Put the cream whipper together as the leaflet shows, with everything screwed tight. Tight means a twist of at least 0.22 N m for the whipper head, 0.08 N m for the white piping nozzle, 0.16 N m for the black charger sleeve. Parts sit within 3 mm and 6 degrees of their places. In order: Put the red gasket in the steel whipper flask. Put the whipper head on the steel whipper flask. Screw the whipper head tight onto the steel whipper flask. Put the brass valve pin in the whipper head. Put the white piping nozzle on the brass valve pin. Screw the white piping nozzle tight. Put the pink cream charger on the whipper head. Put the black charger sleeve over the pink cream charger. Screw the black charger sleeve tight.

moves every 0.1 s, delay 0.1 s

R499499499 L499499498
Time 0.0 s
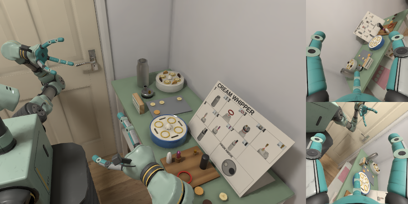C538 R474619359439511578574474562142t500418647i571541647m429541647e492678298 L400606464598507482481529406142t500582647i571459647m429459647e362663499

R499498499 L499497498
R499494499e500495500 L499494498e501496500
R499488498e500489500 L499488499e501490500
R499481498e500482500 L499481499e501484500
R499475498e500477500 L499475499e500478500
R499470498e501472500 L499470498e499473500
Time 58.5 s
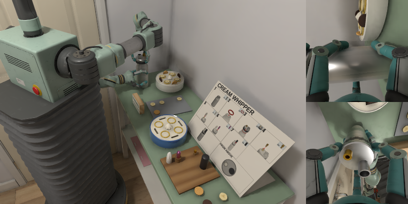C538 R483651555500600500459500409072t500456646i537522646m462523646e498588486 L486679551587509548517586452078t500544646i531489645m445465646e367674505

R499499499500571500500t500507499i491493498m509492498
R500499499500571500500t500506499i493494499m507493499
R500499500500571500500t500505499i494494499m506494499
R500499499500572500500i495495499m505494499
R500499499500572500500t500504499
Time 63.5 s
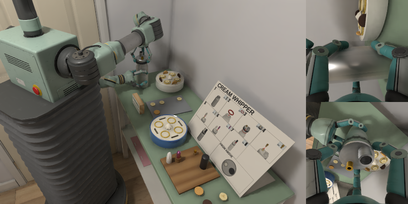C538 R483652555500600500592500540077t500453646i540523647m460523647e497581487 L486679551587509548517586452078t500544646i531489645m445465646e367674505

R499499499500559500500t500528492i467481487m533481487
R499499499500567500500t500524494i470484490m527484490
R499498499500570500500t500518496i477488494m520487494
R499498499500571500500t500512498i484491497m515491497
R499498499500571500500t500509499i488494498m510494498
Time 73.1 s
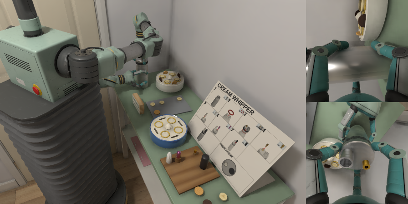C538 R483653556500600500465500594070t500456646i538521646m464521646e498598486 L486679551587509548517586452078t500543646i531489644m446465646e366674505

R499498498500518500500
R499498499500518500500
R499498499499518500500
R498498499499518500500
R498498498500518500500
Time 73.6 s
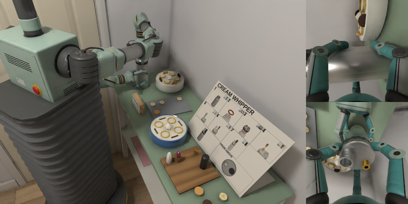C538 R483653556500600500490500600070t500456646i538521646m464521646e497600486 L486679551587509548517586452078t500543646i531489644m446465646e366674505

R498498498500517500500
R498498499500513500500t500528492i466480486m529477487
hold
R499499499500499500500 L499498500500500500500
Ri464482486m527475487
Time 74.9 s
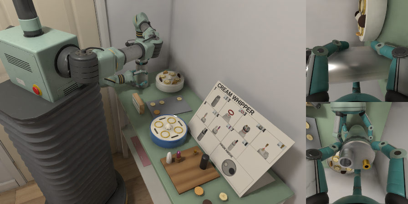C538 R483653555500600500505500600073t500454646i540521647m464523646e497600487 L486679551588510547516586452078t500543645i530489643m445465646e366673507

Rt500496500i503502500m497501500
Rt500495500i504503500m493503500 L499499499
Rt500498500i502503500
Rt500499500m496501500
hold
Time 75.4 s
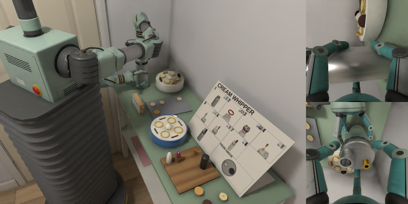C538 R482652555500600500505500600085t500449646i544524647m457526646e497600487 L486679551587510548516586452078t500543645i530489643m445465646e366673506

R500499499
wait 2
R500492498
R500483498
R499467499
R501456496
R508457479502498499500
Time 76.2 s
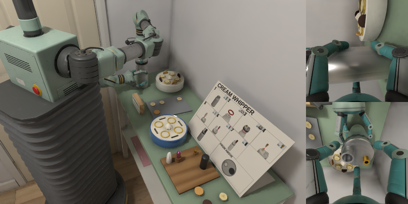C538 R483648555500600500505500600085t500449646i544525647m456525646e497597487 L486679551587510548516586452078t500543645i530489643m445465646e366673506

R517466458505495498500t500505500i496498500m504498500
R525479441508492496500t500512500i489494500m511494500
R528487433511491494500t500512500
R529494431512490492500t500512500i489494500m510494500
R528497431512489490500t500512500i489494500m510494500
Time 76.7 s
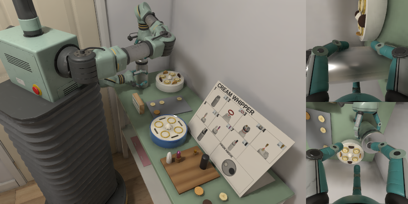C538 R490635540504600509498491600067t500459646i536520647m464521647e513592471 L486679551587510548516586452078t500543645i530489643m445465646e366673506

R527499432510488489500t500512500i489494500m510494500
R527501432507488488500t500512500i489494500m510494500
R527502433503487489500t500511500i490494500m510494500
R528504433499487490500t500503499i495497498m505497498
R528504434496486492500t500511495i485491493m515491493
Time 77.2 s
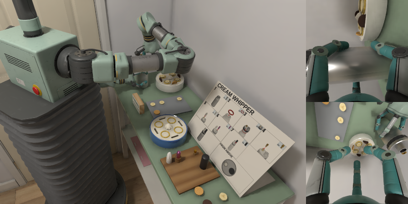C538 R503635512517596524479479595033t500477646i521512647m478513647e528594439 L486679551587510548516586452078t500543645i530489643m445465646e366673506

R528505434493486493500t500501500i499499500m502499500
R528506435492486493500t500509497i489494495m511494496 Lt499487497i472497490m546529491
R528508435491486494500t500514493i483490489m517490490
R528509435490486494500t500500501i500500501m500500501
R527510435490486494500t500503499i495497498m505497498
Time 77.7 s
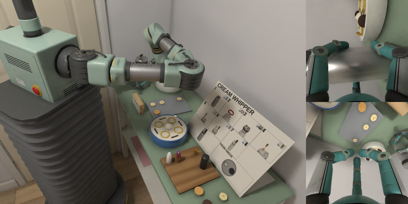C538 R515638484523595521458490590004t500488642i507504641m492505641e530593409 L486679551587510548516586452078t500543645i530489644m445465646e366673506

R527512435490486494500t500490505i511507507m490507506
R527513436490486495500
R527515436490487497500
R527516436490487499500
R528518437490487502500
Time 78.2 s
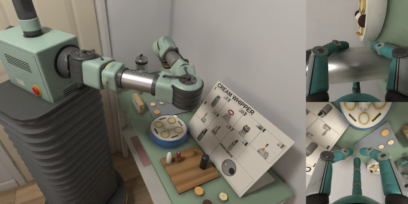C538 R528644457526596512440506580020t500481646i515508646m485509646e523591380 L486679551587510548516586452078t500543645i530489644m445465646e366673506

R528520437490487505500
R528523439490487508500
R528525439492488511500e479494471
R527530441494488513500e483497478
R526534444496489513500
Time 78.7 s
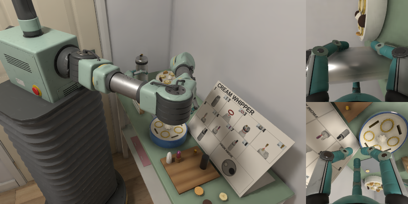C538 R539653430517599503425511566023t500480646i517509647m483510646e512586361 L486679551587510548516586452078t500543645i530489644m445465646e366673507

R522539449497490511500
R519540456499492508500
R513534468499494505500
R508525480
R503514491500498501500
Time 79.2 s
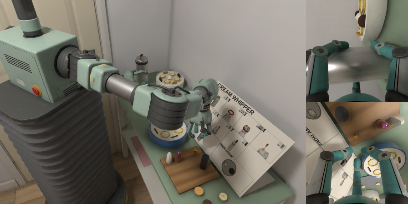C538 R549669410501600500416500555023t500480646i517509647m483510646e508586357 L486679551587510548516586452078t500543645i530489644m445465646e366673507

R500506496
hold
hold
hold
hold
hold
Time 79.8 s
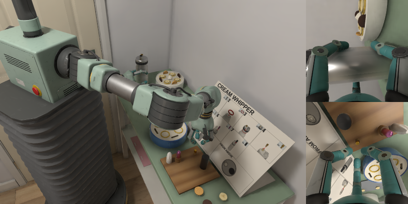C538 R550673407500600500415500553023t500480646i517509647m483510646e508586357 L486679551587510548516586452078t500543645i530489644m445465646e366673507

hold
R498498501
Lt499487497m547528491
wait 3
R499504499
R498511499
R498524499
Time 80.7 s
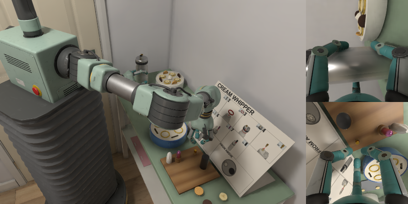C538 R550673408500600500415500553023t500480646i517509647m483510646e508586357 L486679551587510548517586452078t500543645i530489644m445464646e366673506

R498534500
R499537500
R499532500t500504500i496498500m503498500
R499523499i495498500m504498500
R498515499t500504500i495497500m504498500
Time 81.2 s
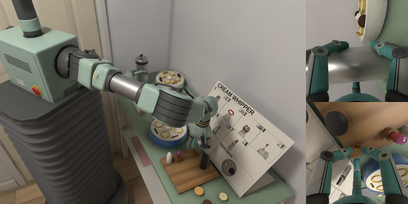C538 R549686408499600500415499553022t500481646i516509647m484510646e512589362 L486679551587510548516586452078t500543645i530489644m445464646e366673506

R498508500t500504500i495497500m504498500
Rt500504500m504498500
Rt500504500m504497500
Rt500501499i497498498m502498499
Rt500504497i492496495m506496496
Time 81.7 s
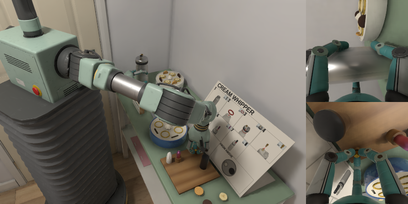C538 R549691408500600500415499553010t500487647i511506647m489507647e513590363 L486679551587510548517586452078t500543645i530489644m445464646e366673506

Rt500507496i488493493m510494494
R499495500t500508496m511494493
R499489500
R498477502500499499500t500508496
R496465507500497498500i488494493e493497489
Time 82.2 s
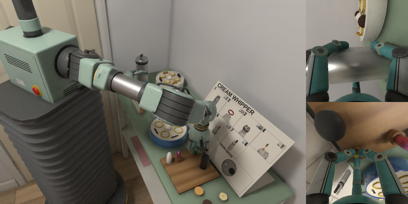C538 R549690408500600500415500553007t500488646i509505646m490506646e513590363 L486679551587510548517586452078t500543645i530489644m445464646e366673506

R491454515500494497500m511494494
R487448525500491494500i488493493
R482447534500488492500t500509496i487492492m512494493
R479449542500486489500t500511495i486492491m514493492
R477453547500485488500m515493491
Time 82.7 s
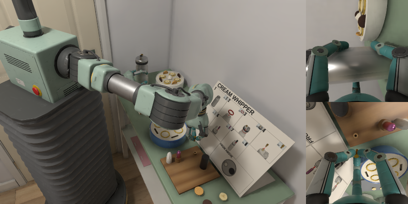C538 R546673415506600501411505545007t500488646i509505646m490506646e509587358 L486679551587510548517586452078t500543645i530489644m445464646e366673506

R475458551501484487500
R474463554501483488500i486491491
R473466555502482489500
R473469557502480491500
R472472558502480493500
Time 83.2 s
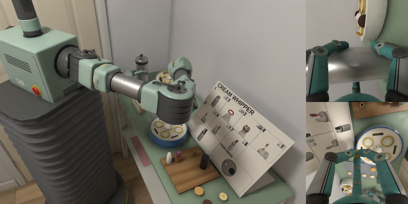C538 R537655436522597505405521524006t500488646i509505646m490506646e514588365 L486679551587510548517586452078t500543645i530489644m445464646e366673506

R472474559501479496500
R472476559500479498500
R472478560500478499500e524507560
R471480560500478499500e521503562
R471481561500478499500
